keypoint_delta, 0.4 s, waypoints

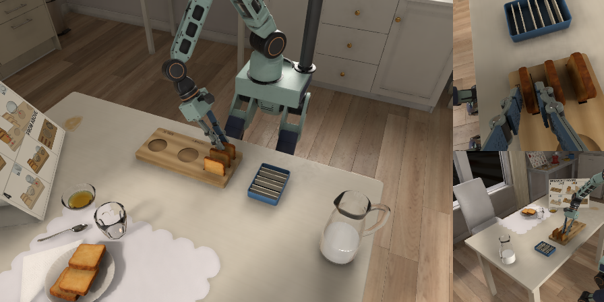R -24 804 903, 49 84 -22, -41 0 -91, 24. Base. Camera 1646, 0 68 73, 100 1 0

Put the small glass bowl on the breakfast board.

R475458496501500486481498477 B500500500
